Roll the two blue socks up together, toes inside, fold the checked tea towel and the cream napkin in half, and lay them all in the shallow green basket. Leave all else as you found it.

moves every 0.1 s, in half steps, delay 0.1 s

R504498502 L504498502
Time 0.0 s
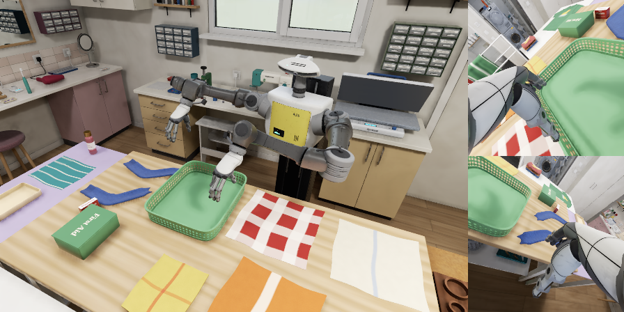C534 R440665552500600500439500421104t509490633i525612635m507613635r489613631e450640655 L494669454500600500561500579104t509510633i525388635m506387635r489387631e595635448

R504496502 L502496501
R502488501e498494495 L502490501e495492502
R502480501e498486495 L504480502e497482501
R504472502e497478497 L504472500e497476501
R504464502e497470497 L504464500e497470501
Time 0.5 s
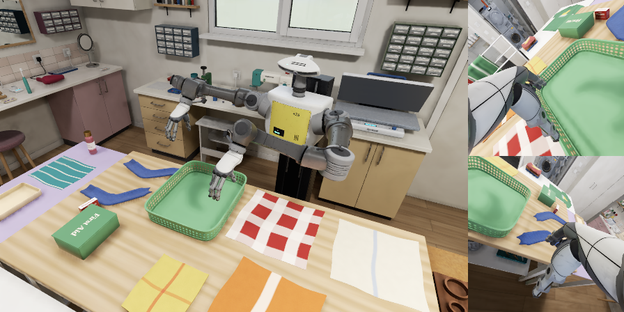C534 R439663552500600500439500421104t509490633i525612635m507613635r489613631e450638655 L494667454500600500561500579104t509510633i525388635m506387635r489387631e595633449

R504456502e498462495 L502458501e497462501
R504450502e496462494 L502450501e497460503
R502456501e496468494 L504456500e497466501
R502458501e496466494 L504458500e497464501
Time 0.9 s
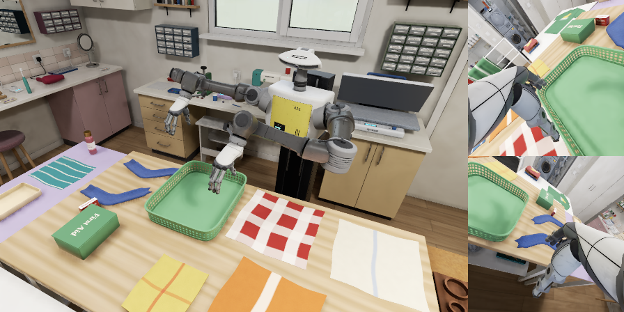C534 R440654552500600500439500421104t509490633i525612635m507613635r489613631e450630655 L494658454500600500561500579104t509510633i525388635m506387635r489387631e595624449

R503456499e498460495 L502456501e496456500
R504454500e497458497 L502454501e497456501
R504452502e497458497 L504452502e497458501
R504452502e497460497 L504454500e497458501
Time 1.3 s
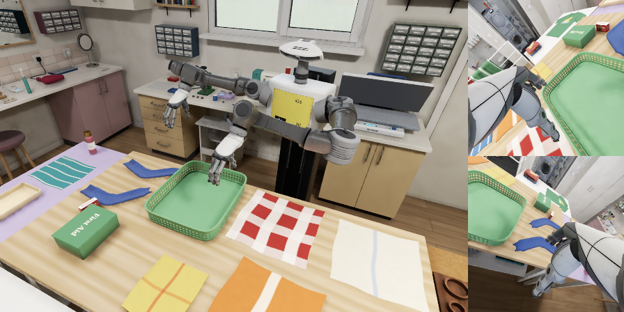C534 R440644552500600500439500421104t509490633i525612635m507613635r489613631e450618654 L494647454500600500561500579104t509510633i525388635m506387635r489387631e595613449

R504454502e497460497 L504456500e497458501
R502456501e497460497 L502454501e497458501
R502454501e497458497 L502452501e497456501
R504452502e498458495 L504452502e497456501
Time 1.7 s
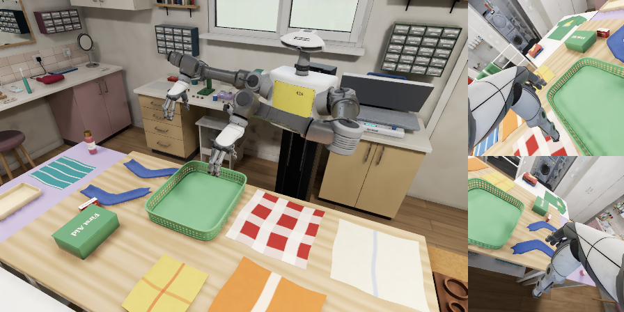C534 R439635552500600500439500421104t509490633i525612635m507613635r489613631e450611654 L494638454500600500561500579104t509510633i525388635m506387635r489387631e595605449

R504456502e498462495 L504456500e497460501
R504458502e498466495 L504460500e497464501
R504464500e498470495 L503464499e496468500
R503460499e498466495 L502460501e496466500
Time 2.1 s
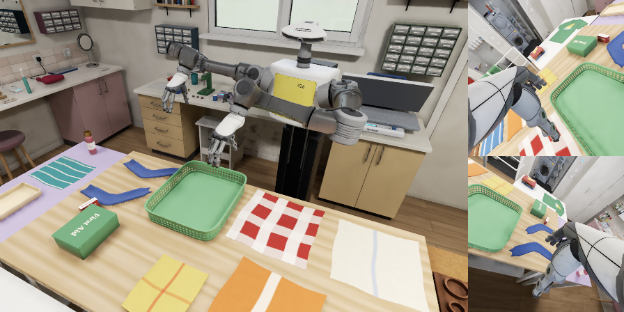C534 R440626552500600500439500421104t509490633i525612635m507613635r489613631e450602654 L494629454500600500561500579104t509510633i525388635m506387635r489387631e595596449

R502458501e497464497 L504460502e497462501
R504458502e497464497 L504458502e497460501
R505456502e497462497 L504456500e497460501
R504454502e497460497 L504454500e497458501
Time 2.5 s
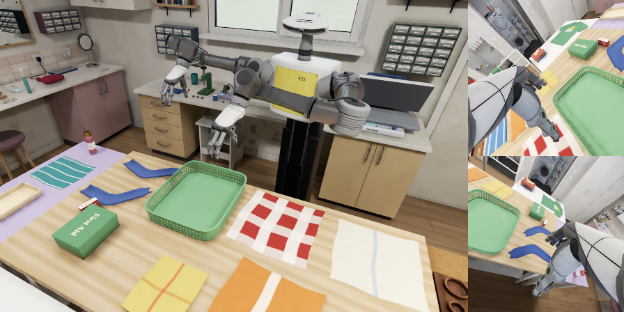C534 R439617552500600500439500421104t509490633i525612635m507613635r489613631e450593654 L494621454500600500561500579104t509510633i525388635m506387635r489387631e595588449

R504454502e498460495 L504454502e497456501
R504456502e498464495 L504456502e497460501
R504464502e498470495 L504464502e496468500
R502458501e498464495 L503460499e496464500
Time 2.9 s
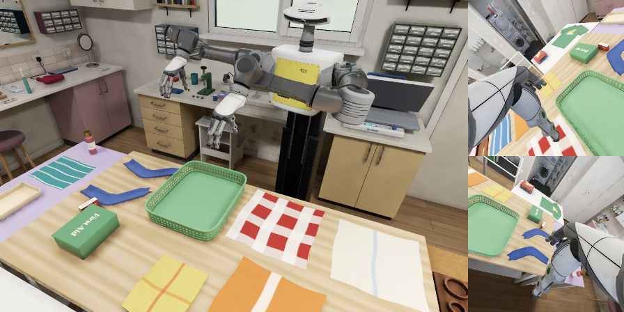C534 R440608552500600500439500421104t509490633i525612635m507613635r489613631e450584655 L494611454500600500561500579104t509510633i525388635m506387635r489387631e595578449

R503454499e498460495 L503456499e496458500
R504456500e498460495 L504456502e496458500
R505462502e499464497 L505460502e496460500
R504468502e499468497 L504468502e498468499
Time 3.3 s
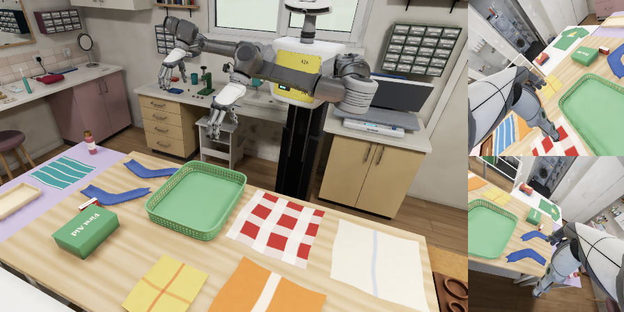C534 R439598552500600500439500421104t509490633i525612635m507613635r489613631e450573655 L494601454500600500561500579104t509510633i525388635m506387635r489387631e595567448

R504476502e497480497 L504476500e500478500
R504486502e498490495 L504486500e497488501
hold
L502496501
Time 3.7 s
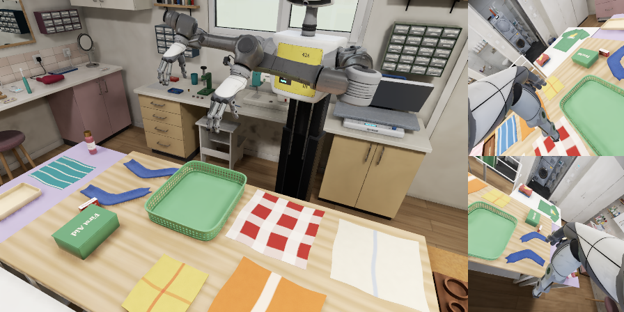C534 R439594552500600500439500421104t509490633i525612635m507613635r489613631e450569655 L495598454500600500561500579104t509510633i525388635m506387635r489387631e595564448

hold
hold
Rm500499500r500499500 L505514498499508502500t500499500i500501500m500501500r500501500
Rt501504501i500496501m500496500r500496500 L505534494499518502500t501496501i500504501m500504500r500504500
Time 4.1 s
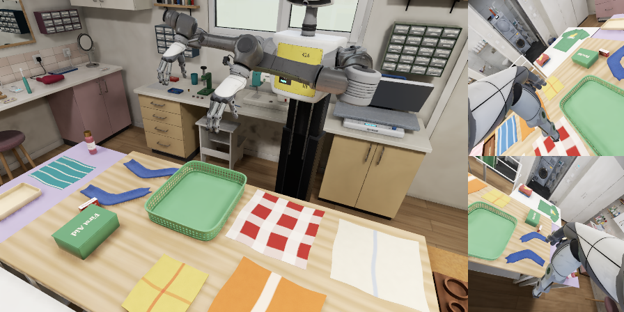C534 R439594552500600500439500421104t509490633i525612635m507613635r489613631e450569655 L494598454500600500562500579104t509510633i525388635m507387635r489387631e596565448

R504496500t501507501i500493501m500493500r500493500 L506544492499520502500t501493501i500507501m500508500r500508500
Rt502510500i500490500m500490500r500490500 L504544491499520502500t501491500i500509500m500510500r500510500
Rt502510500i500490499m500489500r500489500 L504544491501520503500t502490500i500510500m500511500r500510500
Rt502510500i500491499m500489500r500489500 L505542494501520503500t502490500i500510500m500511500r500510500
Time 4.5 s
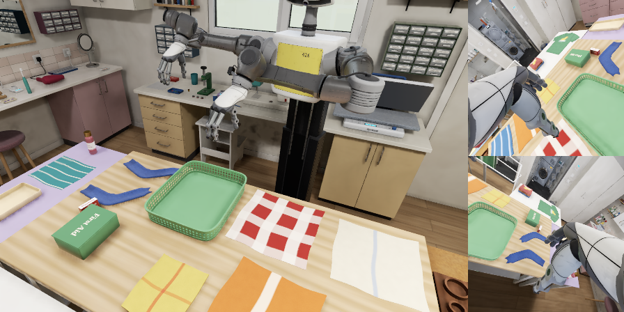C534 R440594552500600500439500421091t510497634i525604636m506606635r489606631e450569655 L494606452500600499572501569091t510503634i525396636m506395635r489395631e600570447

Rt502510500i500491500m500489500r500490500 L504540495499520502500t502490500i500510500m500511500r500511500
Rt502510500i500490500m500489500r500490500 L503542493499520502500t502490500i500510500m500511500r500511500
Rt502510500i500489500m500489500r500489500 L503542493501520503500t502490500i500510500m500511500r500511500
Rt502510500i500489500m500489500r500489500 L506544492501518503500t502490500i500510500m500505500r500505500e514520498
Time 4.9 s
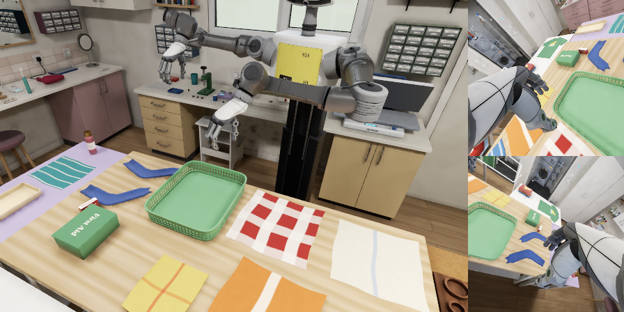C534 R439594552500600500439500421062t512511634i525590635m506590635r489591631e450569655 L494617451499600499583501556062t512489634i525410636m506411635r489410631e605578446

Rt502510500i500489500m500489500r500489500 L506544492499518502500t500497500i500504500m500505500r500505500e516520498
Rt501509500i500495500m500495500r500495500 L505542494498520504500t500497500i500504500m500503500r500504500
Rt500502500i500495500m500495500r500495500 L503542493500520504500i500503500m500501500
Rt500502500i500497500r500497500 L503542493501520503500t501489499i500508499m500502500
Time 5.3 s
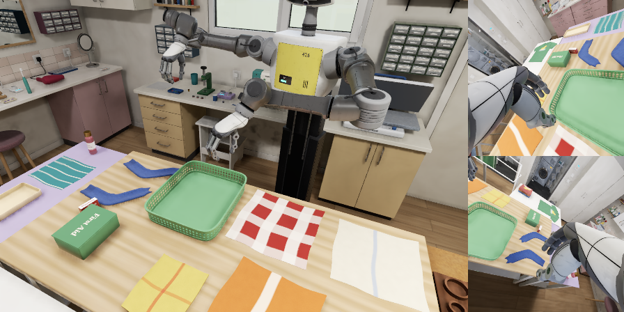C534 R439594552500600500439500421041t514522634i525579635m506579635r489579631e450569655 L495626449497600499589503545050t513483634i525417636m506417635r489416631e608581445

Rt500499500i500499500m500499500 L503542493499520502500t500499500i500500499m500501500
Rt501509498i500496499m500498499 L503542493499520502500t500501500i500498500
Rt500501500i500499500m500499500 L505542494499520502500t499504500
Rt500501500i500500501 L505542494499520502500
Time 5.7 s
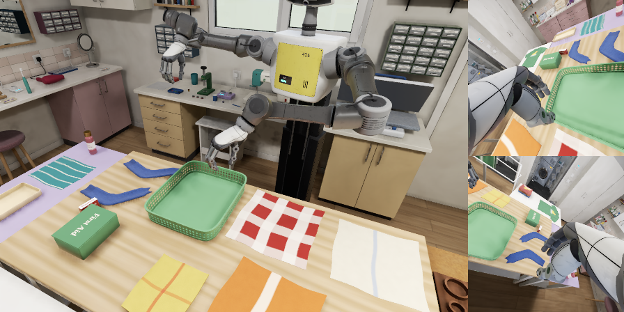C534 R439594552500600500439500421033t515526633i525575635m506576635r489576631e450569655 L494637447496600500596504528045t514480634i525419635m506418635r489418631e610587446

Rt500507499i500496499m500497499 L503542493501520503500
Rt500499500i501500500m500501500 L503544493501520503500
Rt500499501i500501500m500501500 L505542494499518502500
L503540493499518502500
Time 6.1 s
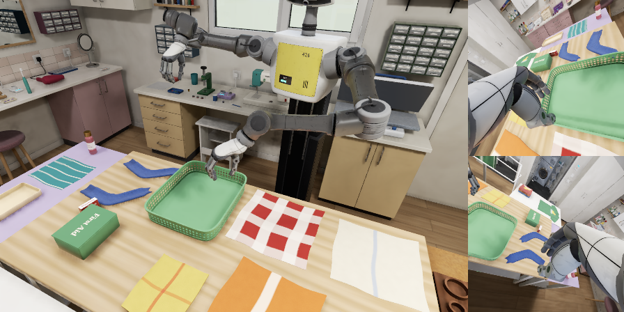C534 R440594552500600500439500421028t515530633i525573635m506574634r489576631e450569655 L495646446495600500599505515046t514480634i525418636m506418635r489418631e611590446

L503542493499520502500e492506503
L505542494499520502500e490504502
L503540493501520503500
L503542493501518503500
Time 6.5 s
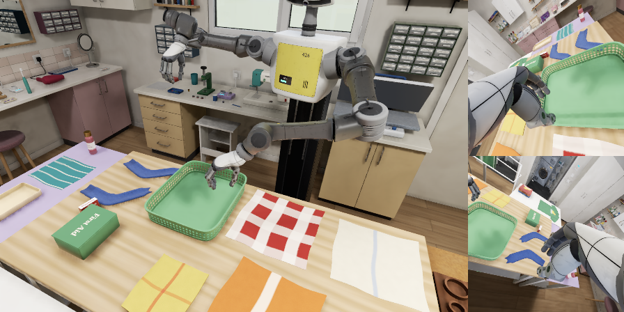C534 R439594552500600500439500421034t514526634i525576635m506576635r489576631e450569655 L495655444494600500600506500046t514480634i525418636m506418635r489418631e610592447

L503540493499518502500
L504534495499516502500
L503518497499510502500
L504504500
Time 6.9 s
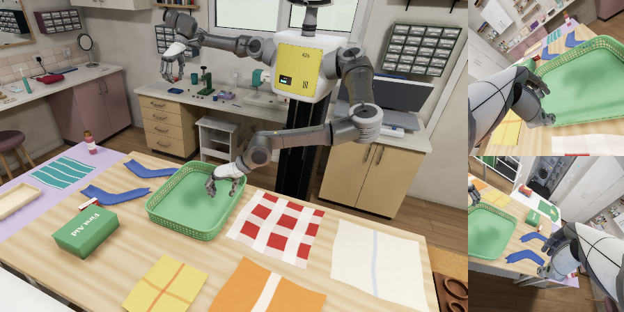C534 R439594552500600500439500421034t514526634i525576635m506576635r489576631e450569655 L495664442493600501599507486046t514480634i525418636m506418635r489418631e608594448

hold
hold
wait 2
R504496502 L504498500
R505496502 L506496501
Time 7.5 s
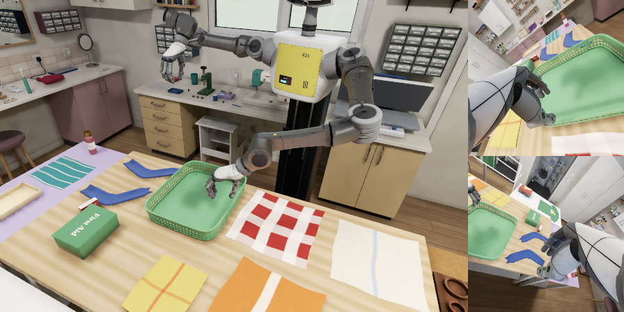C534 R439594552500600500439500421034t514526634i525576635m506576635r489576631e450569655 L495665442493600501599507485046t514480634i525418636m506418635r489418631e608595448

hold
L505498502
hold
hold
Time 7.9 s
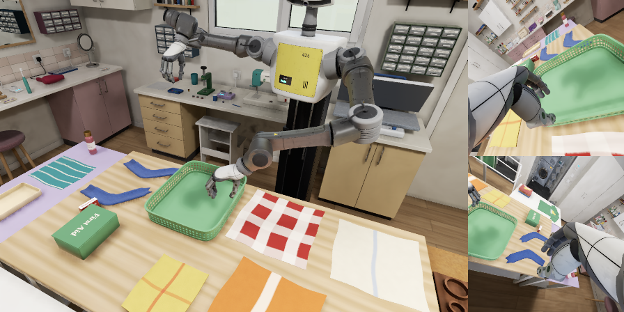C534 R440594552500600500439500421034t514526634i525576635m506576635r489576631e450569655 L495665442493600501599507485046t514480634i525418636m506418635r489418631e608595448

R506498501
R512500497497500497500
R521502492496500489500e496504494
R533506486493498481500e496506494
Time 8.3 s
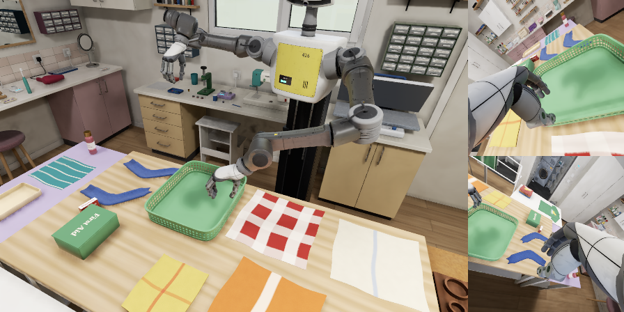C534 R441594551503600499439501421034t514526634i525576635m506576635r489576631e450569655 L495665442493600501599507485046t514480634i525418636m506418635r489418631e608595448

R544506480489498475500e497506497
R555508476485500465500e498510495
R565504472483502455500e498512495
R572498467483506446500e496510494
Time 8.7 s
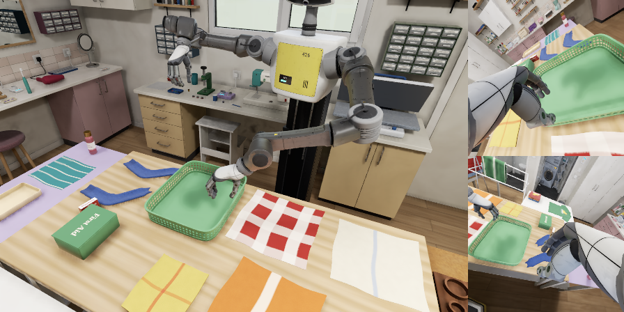C534 R452596546524597491440508420034t514526634i525576635m506576635r489576631e450569655 L495665442493600501599507485046t514480634i525418636m506418635r489418631e608594448

R576488464480510438500e496510494 Le493500501
R575476461479516429500e497514497 Le493502501
R566464460480520418500e498518495 Le493504501
R551450455480526412500e494520493
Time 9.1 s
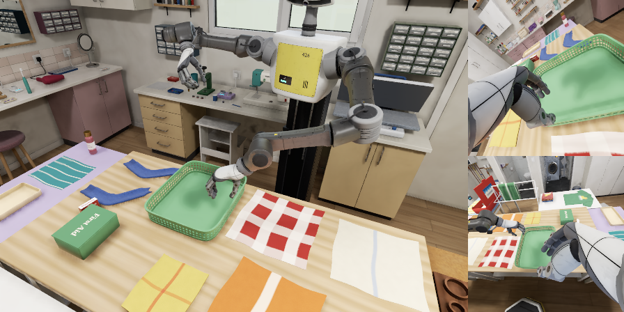C534 R469592537565572475441526424034t514526634i525576635m506576635r489576631e450571654 L495665442493600501599507485046t514480634i525418636m506418635r489418631e608594448

R529440450484532405500e495522491
R502432446487538398500e494522489
R469430442491542393500e492526483
R438440439496546388500e490530478
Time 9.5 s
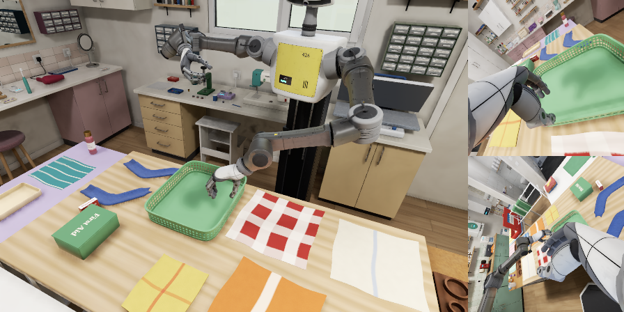C534 R474576525586511450454558433034t514526634i525576635m506576635r489576631e449573653 L495665442493600501599507485046t514480634i525418636m506418635r489418631e608595448

R406460440500550384500e493532481
R380490446505554382500e494534480
R359528452512558380500e494530480
R349572460520560379500e493530477
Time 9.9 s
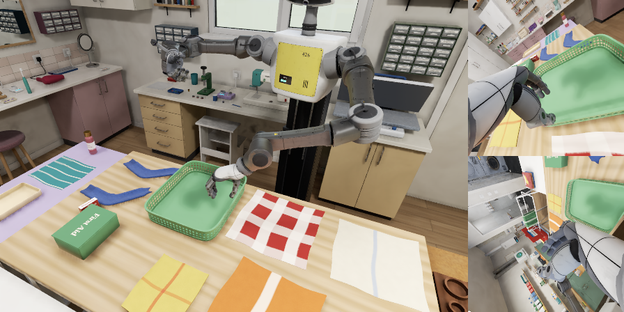C534 R449568511544453424496584445034t514526634i525576635m506576635r489576631e448579650 L495665442493600501599507485046t514480634i525418636m506418635r489418631e608594448

R348616473524562379500e493526477
R362654490529562382500
R384690509535562384500
R413706527540562388500
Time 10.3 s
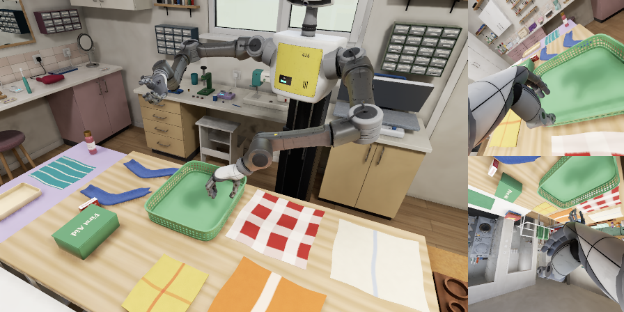C534 R414596506465466413547574452034t514526634i525576635m506576635r489576631e447584646 L495665442493600501599507485046t514480634i525418636m506418635r489418631e608595448

R442710535540560393500e493520468
R470692528536558400500e490526454
R494664504532556405500e487534431
R510622469528552409500e486536406
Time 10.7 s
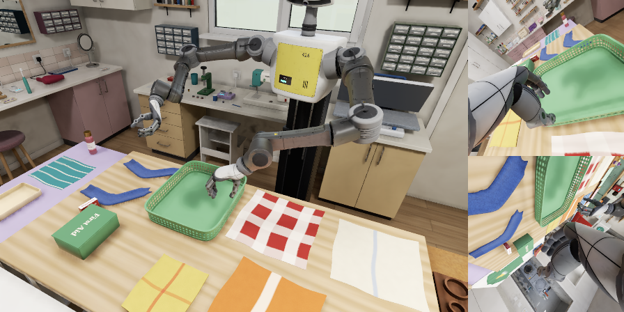C534 R401642512429531437570540441034t514526634i525576635m506576635r489576631e446590640 L495665443493600501599507485046t514480634i525418636m506418635r489418631e608594448

R530586439525548415500e487534384
R551556422523540420500e490524377
R570534418522534427500e497518376
R584516422522526433500e503510383 L504496502
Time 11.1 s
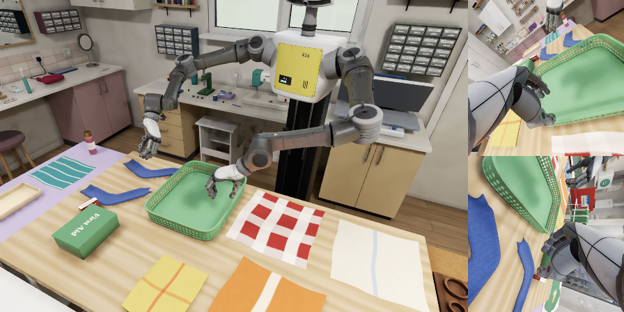C534 R408663500449580468563509423034t514526634i525576635m506576635r489576631e443597618 L495665442493600501599507485046t514480634i525418636m506418635r489418631e608595448

R590502431522520442500e508504394
R589494439519514449500e511500404
R583488448517510457500
R572484458516506465500
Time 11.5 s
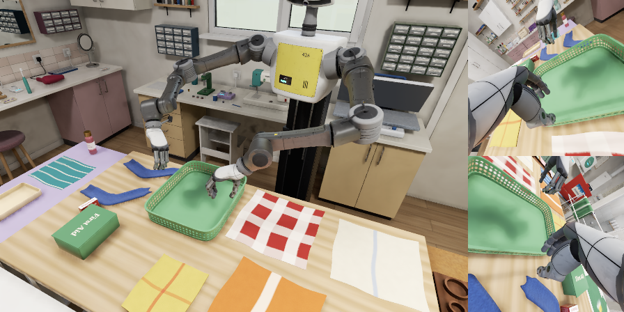C534 R429665486484598487553497415034t514526634i525576635m506576635r489576631e444598597 L495665442493600501599507485046t514480634i525418636m506418635r489418631e608594448

R558484469512504474500
R540488481508502482500
R524492491
R509496500500500496500
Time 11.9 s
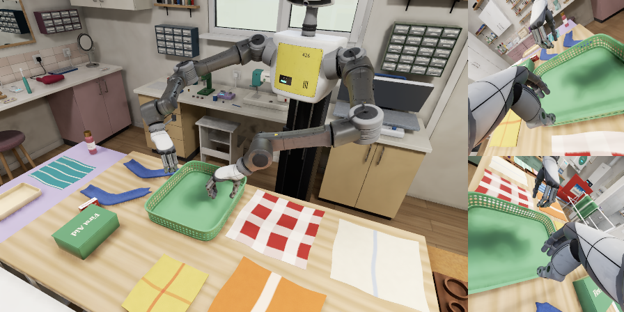C534 R440662479502600496550495413034t514526634i525576635m506576635r489576631e447598586 L495665442493600501599507485046t514480634i525418636m506418635r489418631e608594448

hold
R501498503
hold
hold
B500497501
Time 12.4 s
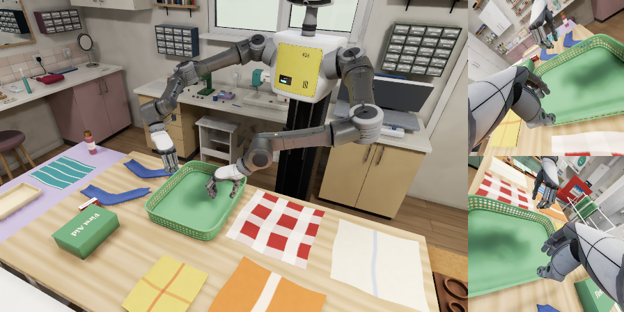C534 R440662480503600495550494413034t514526634i525576635m506576635r489576631e447598586 L495665442493600501599507485046t514480634i525418636m506418635r489418631e608594448

B500492503
B500486506
B500481508
B500475510
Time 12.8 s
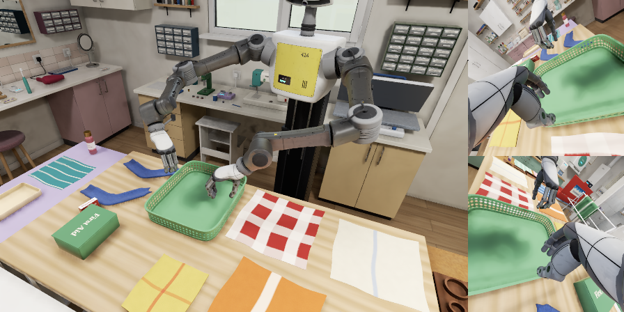C534 R440662480503600496551495414034t514526634i525576635m506576635r489576631e444598586 L495665443492600501599508486046t514480634i525418636m506418635r489418631e607594450

B500470512
B500465514
R501498503 B500461516
B500457518
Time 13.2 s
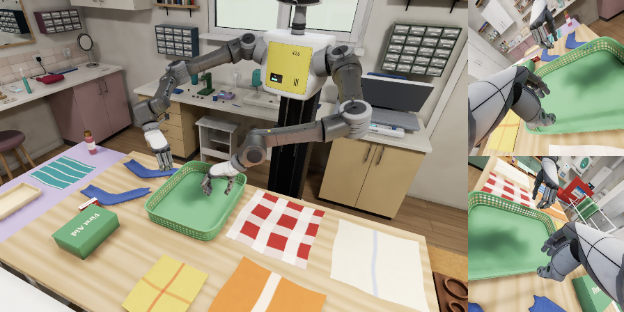C534 R432662482503600496554495416034t514526634i525576635m506576635r489576631e431598589 L489665448492600501599508490046t514480634i525418636m506418635r489418631e600594461

B501452519
B501447521
B501444523
B500441524
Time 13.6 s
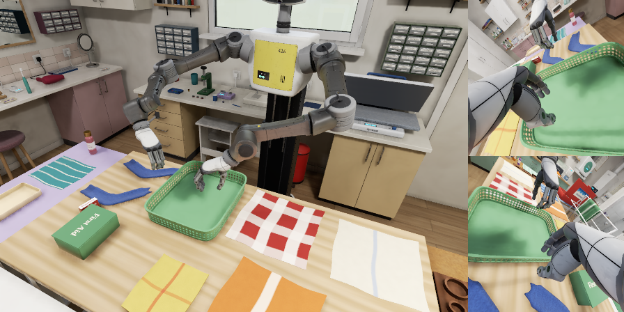C534 R424662485503600496559495419034t514526634i525576635m506576635r489576631e418598592 L482665454492600501600508495046t514480634i525418636m506418635r489418631e593594471

B501438525
B501436526
B501433527
B501431528
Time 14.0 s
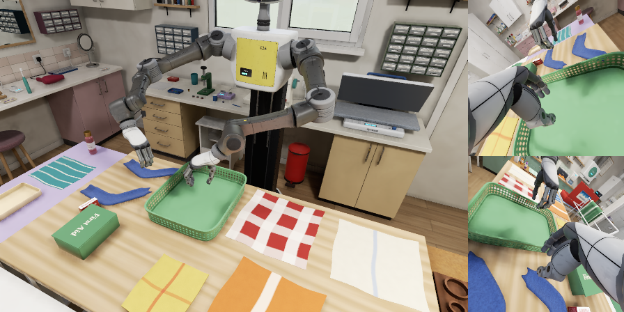C534 R410662488504600496565495424034t514526634i525576635m506576635r489576631e397598594 L471665461492600500600508503046t514480634i525418636m506418635r489418631e581594487

B501429529
B501429529
B501428529
B501428530
